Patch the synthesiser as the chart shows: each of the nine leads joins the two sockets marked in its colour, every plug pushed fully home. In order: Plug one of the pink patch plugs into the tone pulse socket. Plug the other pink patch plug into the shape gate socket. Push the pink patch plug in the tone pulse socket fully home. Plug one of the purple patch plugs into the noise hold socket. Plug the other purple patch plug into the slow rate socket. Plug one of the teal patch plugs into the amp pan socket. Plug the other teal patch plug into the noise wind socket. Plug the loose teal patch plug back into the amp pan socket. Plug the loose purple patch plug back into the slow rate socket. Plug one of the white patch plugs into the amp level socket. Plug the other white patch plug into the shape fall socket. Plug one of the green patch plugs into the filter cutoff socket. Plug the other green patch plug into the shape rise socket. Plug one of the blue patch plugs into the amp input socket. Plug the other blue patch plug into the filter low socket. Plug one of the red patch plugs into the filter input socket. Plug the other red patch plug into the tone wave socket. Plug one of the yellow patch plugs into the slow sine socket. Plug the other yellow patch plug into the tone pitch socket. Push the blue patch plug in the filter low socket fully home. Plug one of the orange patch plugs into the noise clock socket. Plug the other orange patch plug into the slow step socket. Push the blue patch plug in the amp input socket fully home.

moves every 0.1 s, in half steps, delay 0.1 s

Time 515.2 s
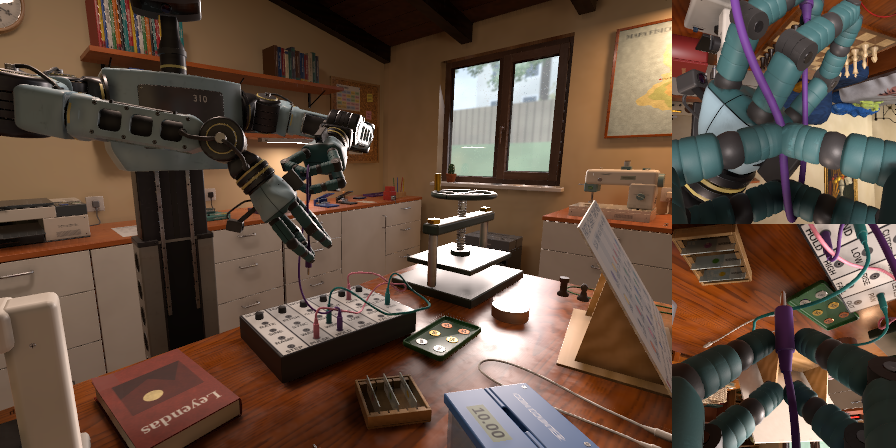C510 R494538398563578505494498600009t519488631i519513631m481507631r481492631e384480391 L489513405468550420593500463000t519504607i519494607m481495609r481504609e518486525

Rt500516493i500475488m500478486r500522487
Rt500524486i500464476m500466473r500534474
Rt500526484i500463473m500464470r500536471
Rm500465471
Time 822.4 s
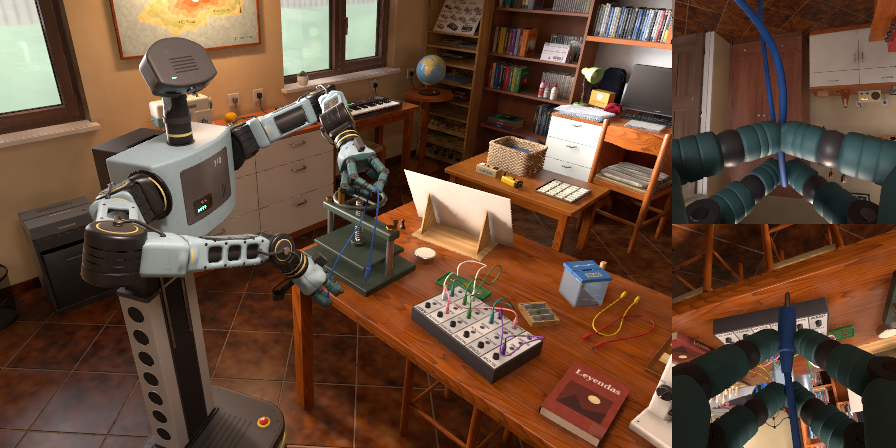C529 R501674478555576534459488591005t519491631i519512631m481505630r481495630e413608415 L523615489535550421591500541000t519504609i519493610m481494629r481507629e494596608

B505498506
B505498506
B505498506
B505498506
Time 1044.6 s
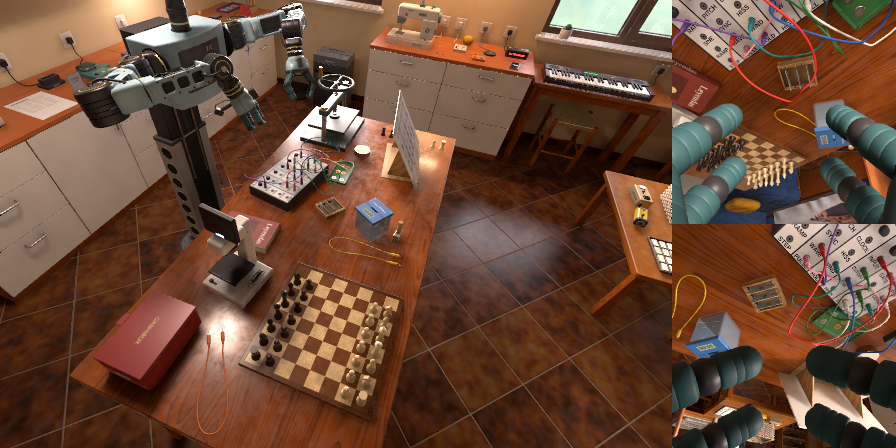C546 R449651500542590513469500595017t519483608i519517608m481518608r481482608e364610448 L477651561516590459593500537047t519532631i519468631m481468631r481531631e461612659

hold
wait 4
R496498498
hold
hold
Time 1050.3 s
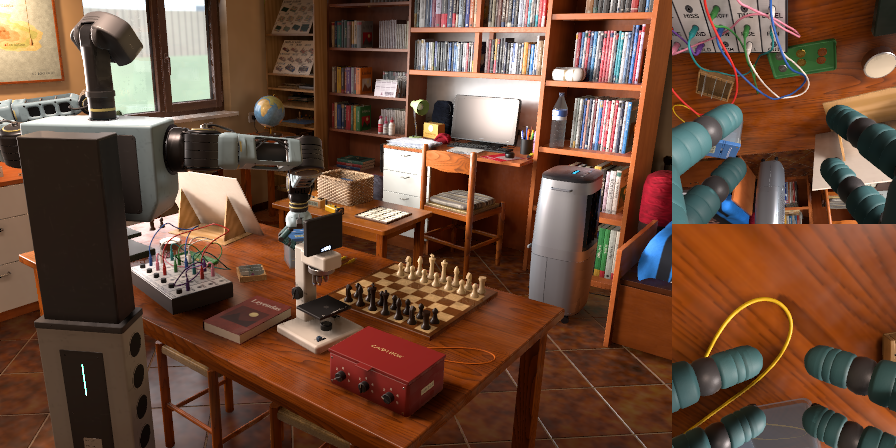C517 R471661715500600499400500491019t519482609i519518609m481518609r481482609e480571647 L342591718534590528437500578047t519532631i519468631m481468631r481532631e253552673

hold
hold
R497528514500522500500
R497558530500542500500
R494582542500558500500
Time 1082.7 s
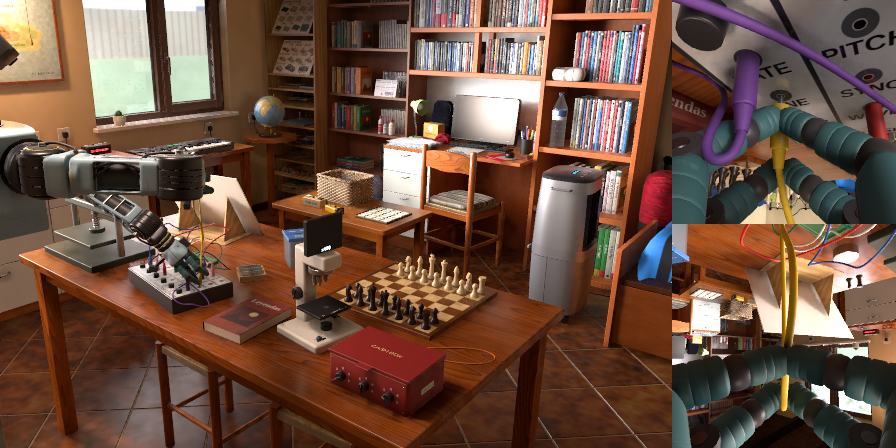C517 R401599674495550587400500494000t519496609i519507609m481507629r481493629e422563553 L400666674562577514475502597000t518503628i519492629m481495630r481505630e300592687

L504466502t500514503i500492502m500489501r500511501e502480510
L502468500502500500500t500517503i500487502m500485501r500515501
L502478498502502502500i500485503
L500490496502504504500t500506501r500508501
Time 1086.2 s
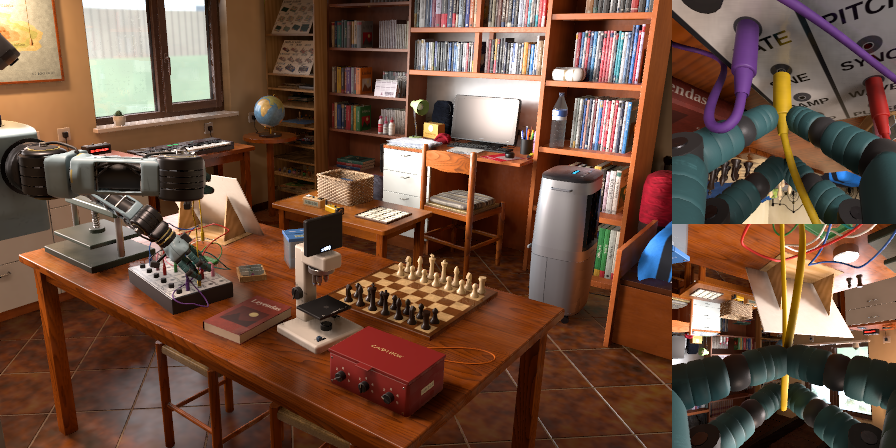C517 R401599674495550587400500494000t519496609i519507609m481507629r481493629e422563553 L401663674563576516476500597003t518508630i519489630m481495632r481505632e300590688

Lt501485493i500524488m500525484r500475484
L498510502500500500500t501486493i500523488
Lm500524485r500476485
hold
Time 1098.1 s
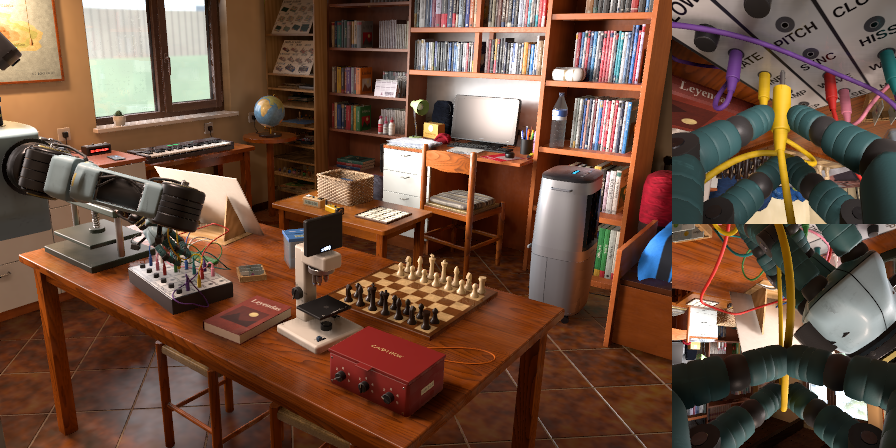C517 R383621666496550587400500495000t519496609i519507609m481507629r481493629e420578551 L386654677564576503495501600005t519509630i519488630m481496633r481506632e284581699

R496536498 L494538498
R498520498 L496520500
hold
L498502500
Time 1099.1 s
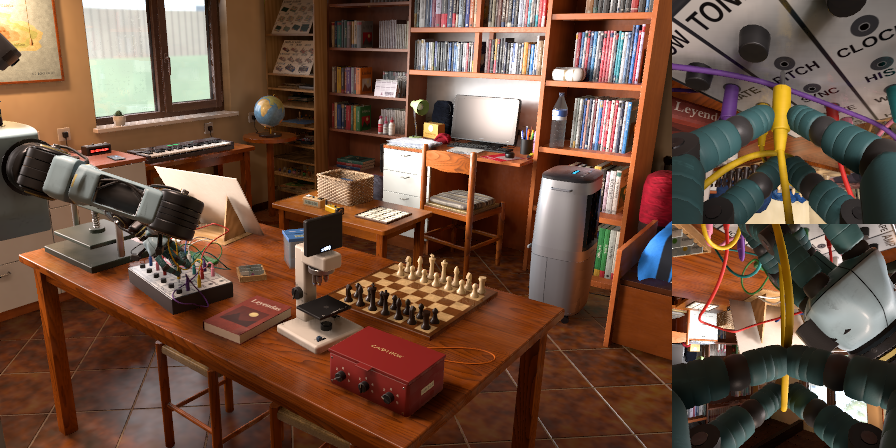C517 R383628666496550587400500495000t519496609i519507609m481507629r481493629e419583552 L386661678565576503494501600005t519509630i519488630m481496633r481506632e284585698

R498506500 L498506502
R498508498 L498508500
R498510498 L498510498
R498510498 L498512498
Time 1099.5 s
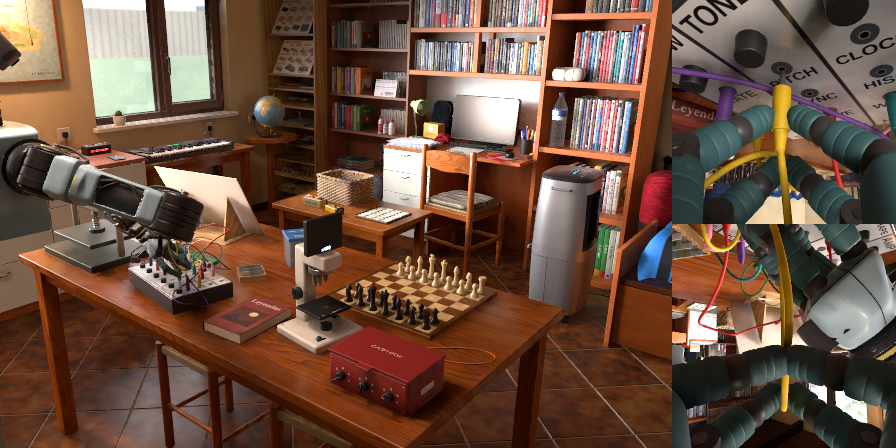C517 R383629666496550587400500495000t519496609i519507609m481507629r481493629e419583552 L386662678566575503493503600005t519509630i519488630m481496633r481506632e284587697

R498510500 L498512500
R498508500 L498508500
hold
hold
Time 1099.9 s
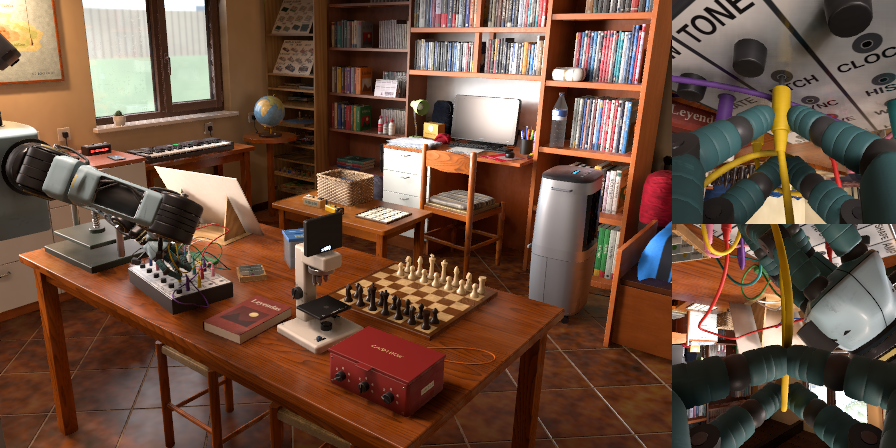C517 R383631666496550587400500495000t519496609i519507609m481507629r481493629e418584552 L386664678566575503493503600005t519509630i519488630m481496633r481506632e284588697

hold
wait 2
L498504500t500480488i500532480m500536472r500465474
R498500498 L498506500t500476485i500537474m500541465r500460467
R498504498 L498508500i500538473m500541463r500460466
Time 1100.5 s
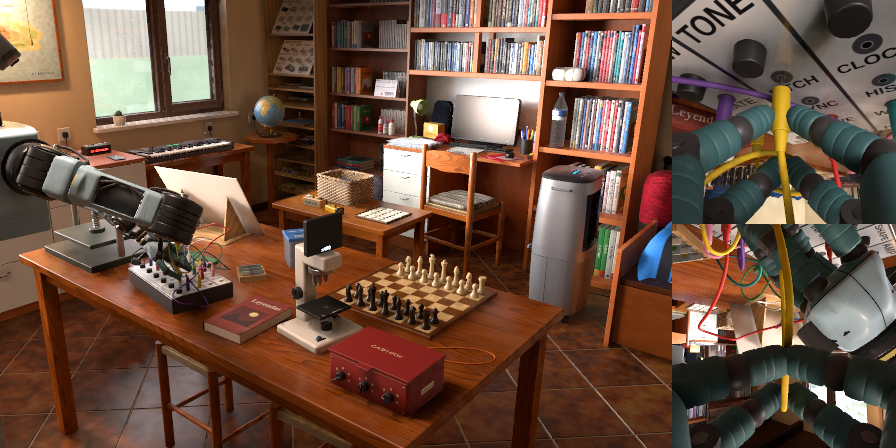C517 R383631666496550587400500495000t519496609i519507609m481507629r481493629e418585552 L386664678566575503493503600004t519508629i519488630m481497632r481506632e284588697

R498508498 L498512500t500476485
R500508500 L500514500
R500506500 L498516500
L498518500
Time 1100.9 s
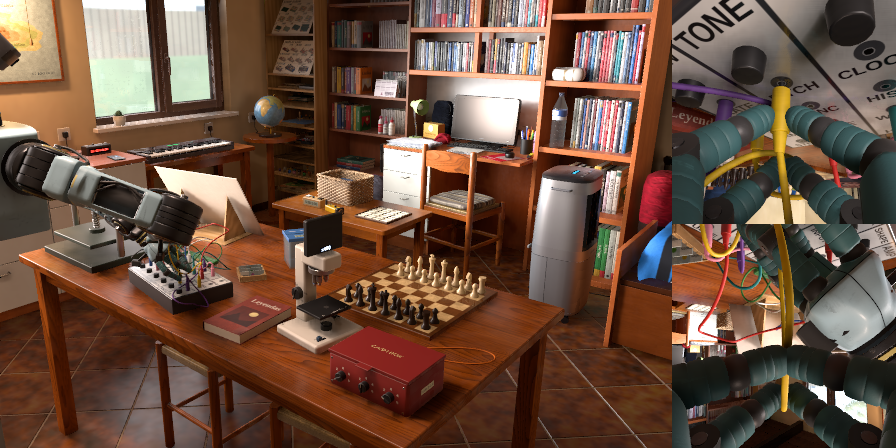C517 R383632666496550587400500495000t519496609i519507609m481507629r481493629e418585552 L386665678566575503493503600004t519508629i519488630m481497632r481506632e284589696

L498522500
hold
hold
hold
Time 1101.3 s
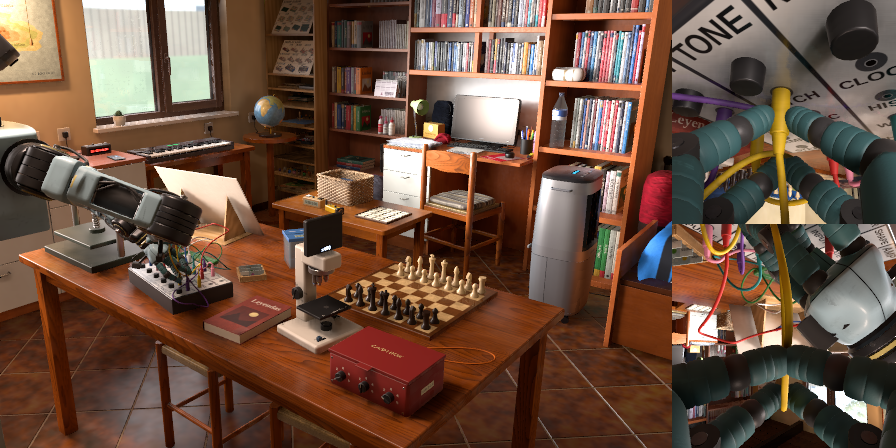C517 R383632666496550587400500495000t519496609i519507609m481507629r481493629e418585552 L386666678566575503493503600003t518507629i519488630m481497632r481506632e284590696

R498500500
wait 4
R502500502
hold
hold
R500500500
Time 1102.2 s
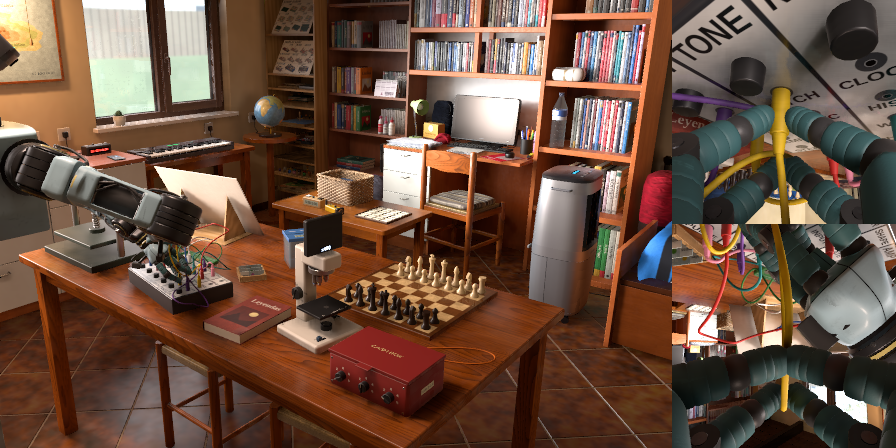C517 R383633666496550587400500495000t519496609i519507609m481507629r481493629e418585552 L386666678566575503493503600003t518507629i519488630m481497632r481506632e284590696

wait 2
L498506502
L498502502
L498498500
L498496500e502492502
L498496500
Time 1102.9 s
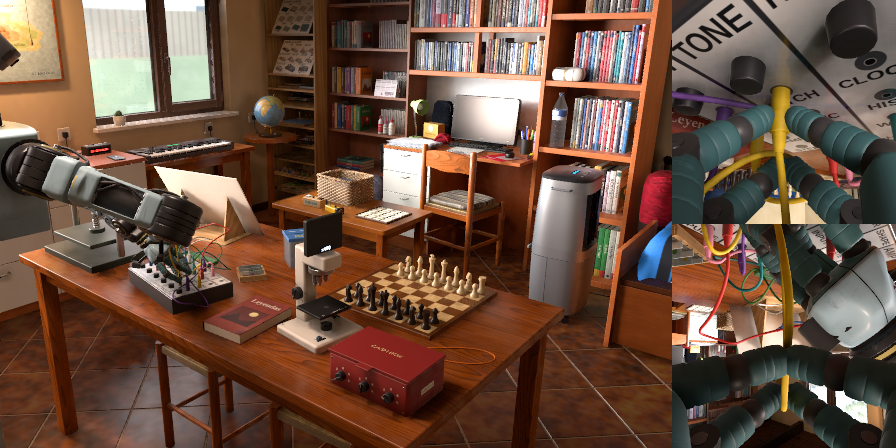C517 R383633666496550587400500495000t519496609i519507609m481507629r481493629e418585552 L386666678566575503493503600004t519507629i519488630m481497632r481506632e284590696

hold
L498496500
hold
hold
R518502505 L500498500t500480488i500534477m500537470r500464472
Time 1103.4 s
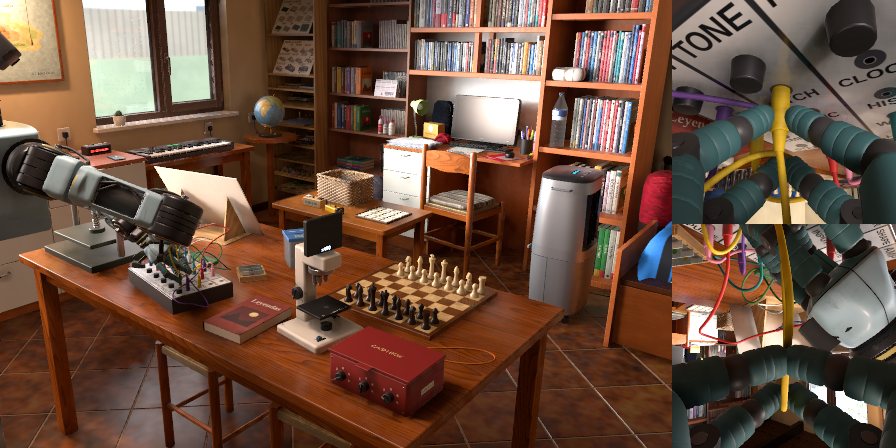C517 R383633666496550587400500495000t519496609i519507609m481507629r481493629e418585552 L386666678566575503493503600004t519507629i519488630m481497632r481506632e284589696

R538506512 L500500500t500497497i500516491m500514488r500486489
R553508516 Lt500517502i500490500m500483498r500515499
R557510518 L500502500t500524502i500480501m500472499r500526500
R557510518 Lt500524502i500477501
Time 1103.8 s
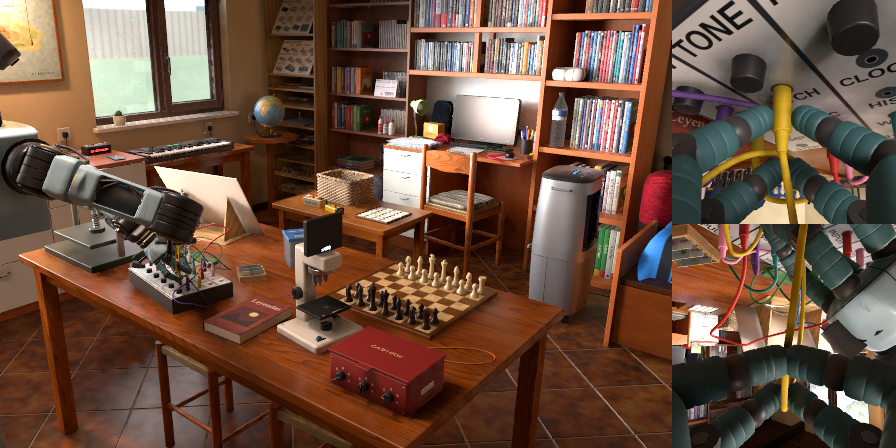C517 R390634668496550587400500495000t519496609i519507609m481507629r481493629e418584552 L386666678566575503493503600015t519516630i519485630m481491630r481511630e285589696

R557510518 Lt500512501i500485501m500482501r500518501
R553508516 L496496498t500503500i500495500m500492500r500508500
R545506514 L492484498r500503500
R530504509 L488462500
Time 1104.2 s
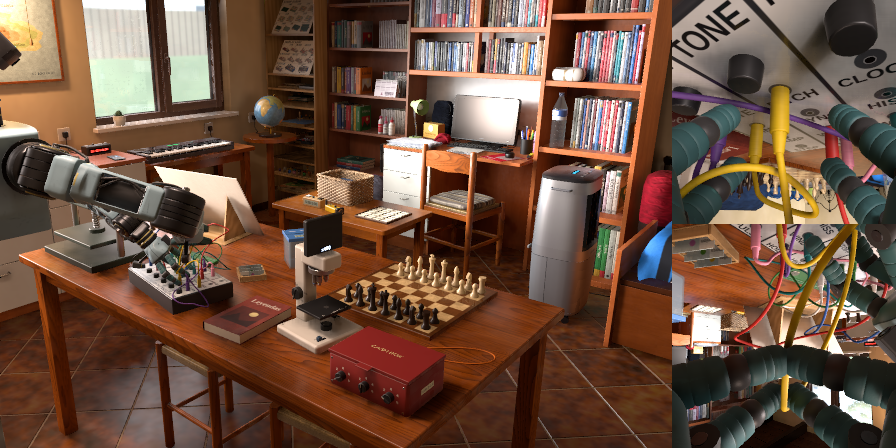C517 R399636671496550587400500495000t519496609i519507609m481507629r481493629e419582553 L386666678566575503493503600050t519533631i519467631m481469631r481532631e285589696

R516502505 L486440499
R506500502 L482422499e477456523
L474412497e473448525
R496500496498502500500 L456410496e455446526
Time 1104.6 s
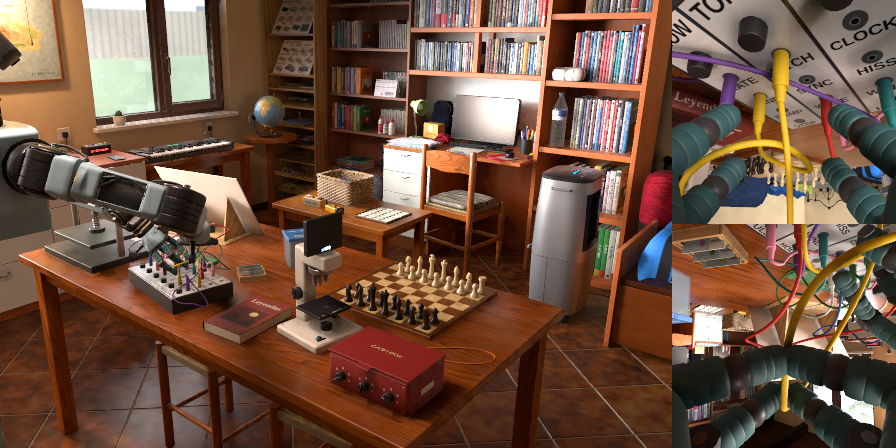C517 R403636672496550587400500495000t519496609i519507609m481507629r481493629e420581555 L384656678566575503493502600049t519533631i519467631m481468631r481532631e281585698

R490500490492502500500 L436412495e437448523
R475502471478500499500 L422412497e421448521
R458504450460500498500 L420406501e415442517
R445510432446500498500e515416529 L432396505e423440511
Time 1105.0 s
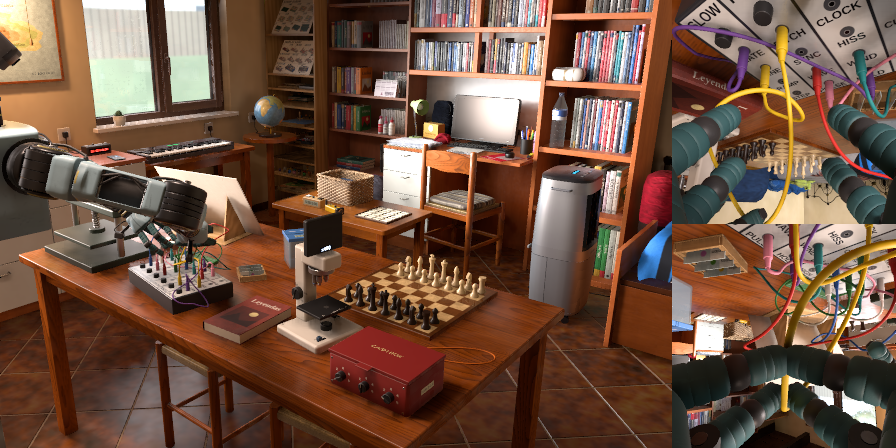C517 R401636670496556583400500496000t519496609i519507609m481507629r481493629e420579555 L374641678566575503492502600049t519533631i519468631m481468631r481532631e272576703

R437514421436500497500 L446386510e434436505
R431524419430498497500 L453382514500500504500e440438502
R425534421426498497500 L453380518500500508500
R419546429426498497500 L447382522499500516500
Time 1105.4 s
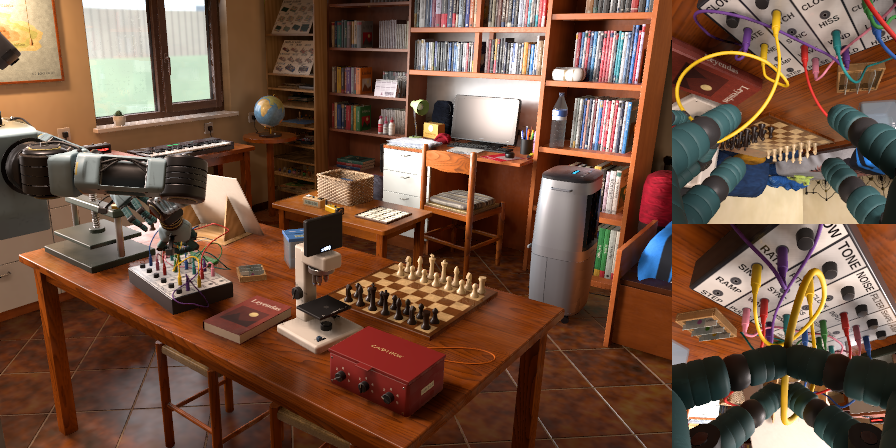C517 R390640657497581559400500496000t519496609i519507609m481507629r481493629e422566560 L364622680566575504492502600049t519533631i519468631m481468631r481532631e259566704

R417552437428498497500 L441384524499500524500
R426548449438498497500 L437386523501502530500e466442491
R440540459450500498500 L437390523501502532500e480444489
R463524472470500499500 L445406520501502530500e486454491
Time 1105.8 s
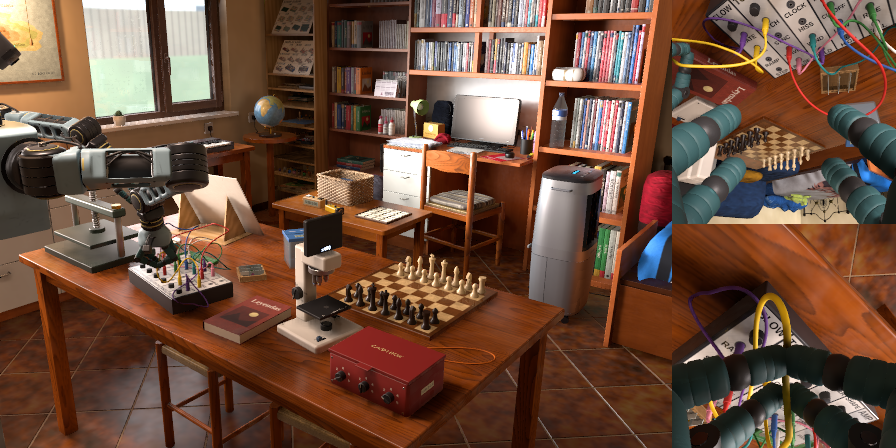C517 R378648646499597525400500496000t519496609i519506609m481507629r481493629e420563575 L354603685555583504492501600049t519533631i519468631m481468631r481532631e251557703

R481512485 L457426512499500524500e494466494
L474454505499500516500
R498500496498500500500 L488476502
hold
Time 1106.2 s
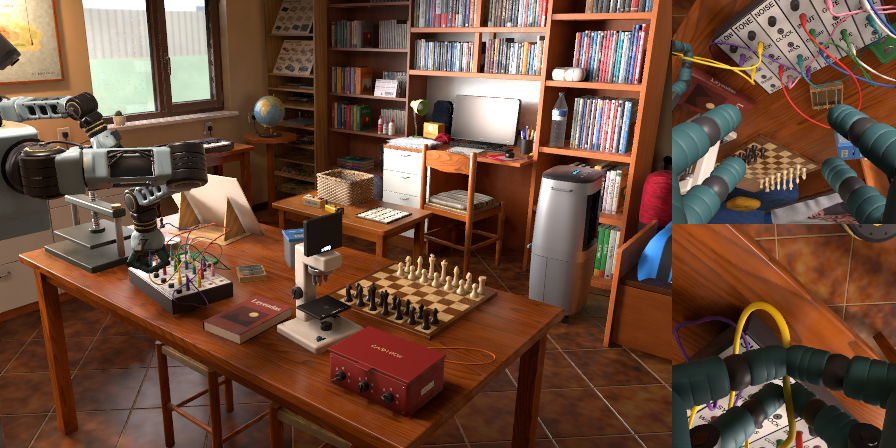C517 R374651644499599516400500496000t519496609i519506609m481507629r481493629e418563581 L347592687545589504492500600049t519533631i519468631m481468631r481532631e248550701

hold
hold
hold
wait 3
R500500496 L502498498
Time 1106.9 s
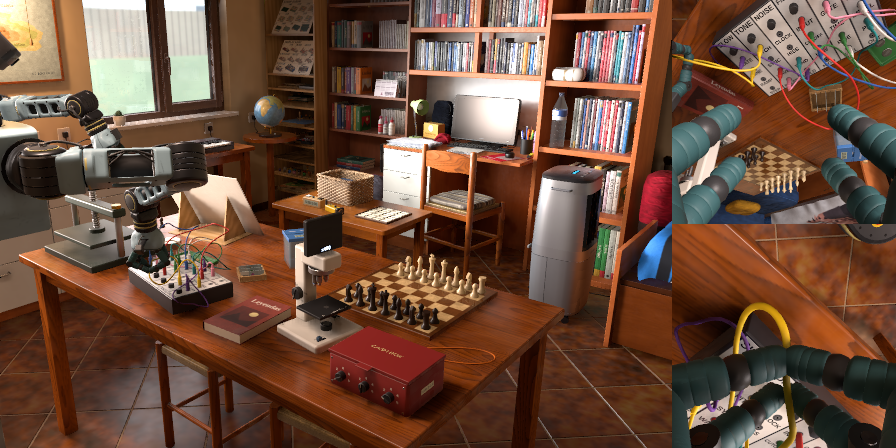C517 R374651644499599515400500496000t519496609i519506609m481507629r481493629e418563581 L347591687544590504492500600049t519533631i519468631m481468631r481532631e249550701

hold
hold
hold
Rt500511491i500482483m500497499r500503499
Rt500503504i500490499m500511504r500489504
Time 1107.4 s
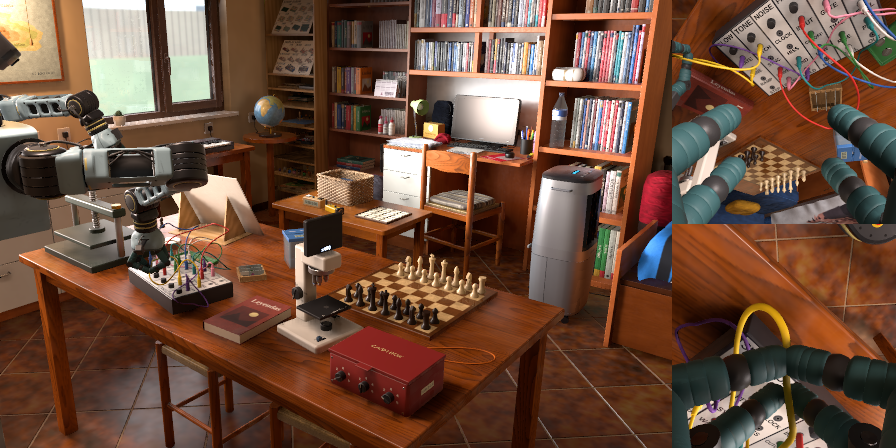C517 R375651643499599515400500496000t519496609i519506609m481507629r481493629e418563581 L347591687544590504492500600049t519533631i519468631m481468631r481532631e249550701

Rt500481521i500522524m500532508r500468508
Rt500452523i500553522m500547504r500453504
Rt500444514i500558514m500543500r500457500
Rt500458501m500533495r500467495
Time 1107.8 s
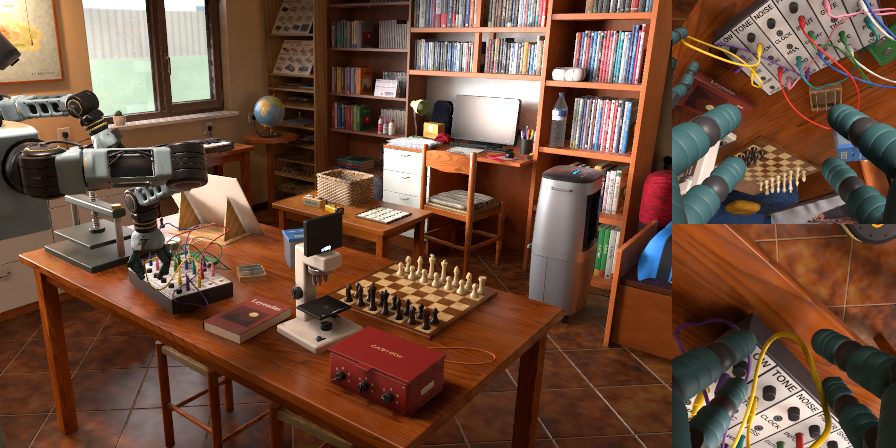C517 R375651643499599515400500496054t519465634i519535633m481540636r481460636e418563581 L347591687544590504492500600049t519533631i519468631m481468631r481532631e249550701

Rm500520495r500480495
Rt500493498
hold
hold
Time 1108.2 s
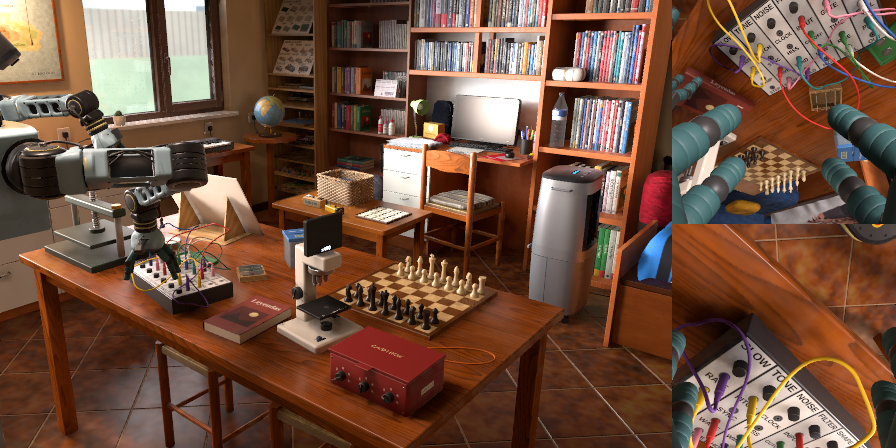C517 R375651643499599515400500496112t519435631i519565631m481565631r481435631e418563581 L347591687544590504492500600049t519533631i519468631m481468631r481532631e249550701

hold
hold
hold
hold
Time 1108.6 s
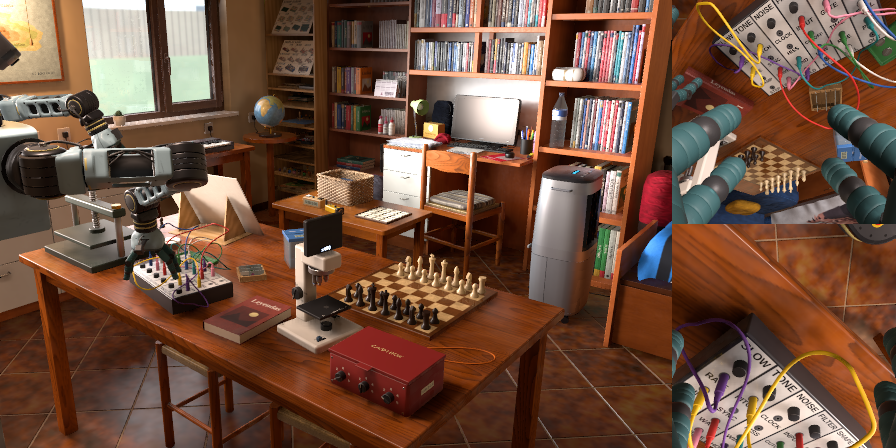C517 R375651643499599515400500496112t519434631i519565631m481566631r481434631e418563581 L347591687544590504492500600049t519533631i519468631m481468631r481532631e249550701

hold
hold
hold
hold
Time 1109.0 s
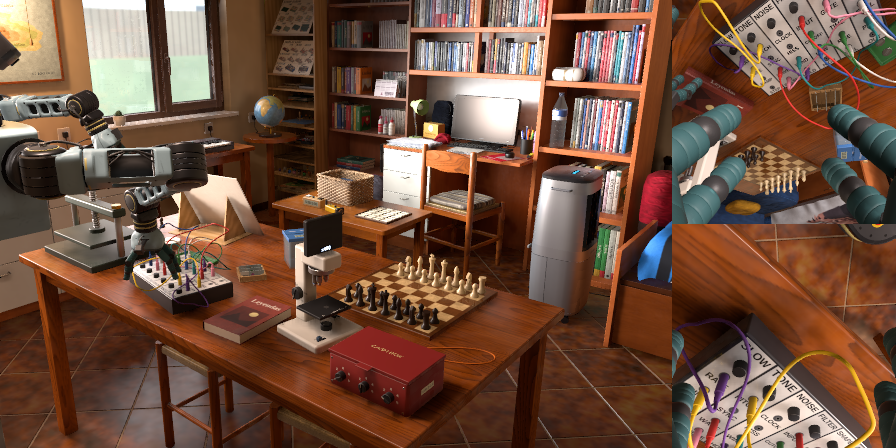C517 R375651643499599515400500496112t519434631i519565631m481566631r481434631e418563581 L347591687544590504492500600049t519533631i519468631m481468631r481532631e249550701

hold
R500466498t500503500i500497500m500496500r500504500
R500430498t500512500i500488500m500488500r500512500
R498392498t500512500m500488500r500512500
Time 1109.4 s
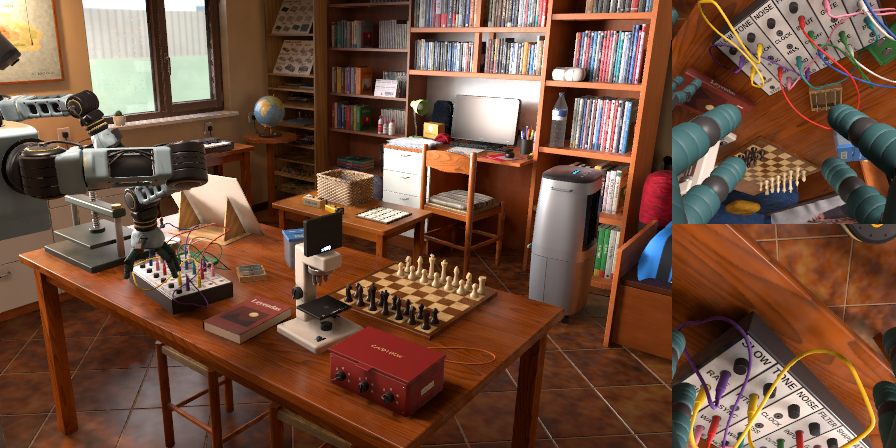C517 R375648644499599515400500496111t519436631i519564631m481564631r481436631e418563581 L347591687544590504492500600049t519533631i519468631m481468631r481532631e249550701

R498370498t500511500i500489500m500489500r500511500e505434474
R498350498t500511500i500490500m500489500r500511500e499426476
R502340498500500500500t500511495i500489498m500489497r500511497e497424470
R518340495506500500500t500511491i500490494m500489493r500511493
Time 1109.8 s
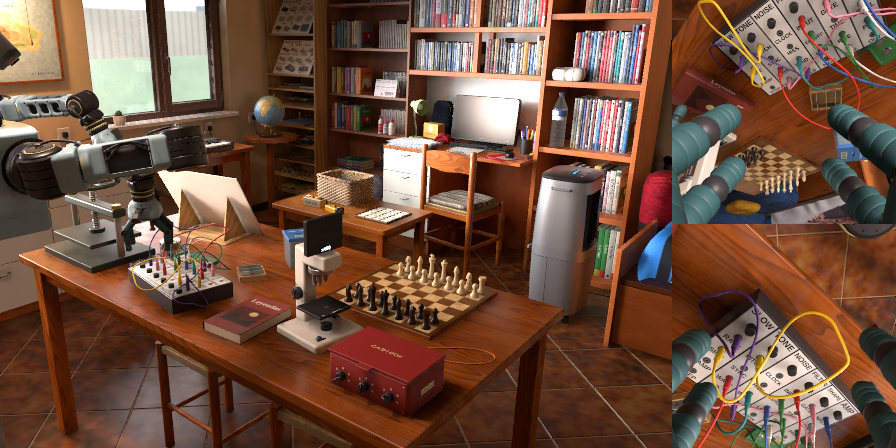C517 R375626644499599516400500496081t519452631i519550632m481549631r481451631e419553576 L347591687544590504492500600049t519533631i519468631m481468631r481532631e249550701

R542350492514502501500t500517482i500488487m500486486r500514486
R577370487528502501500t500514485i500484483m500484484r500516484
R605388484540504502500t500511488i500486485m500487486r500513486
R607412482540504502500t500508494i500490489m500491490r500509490
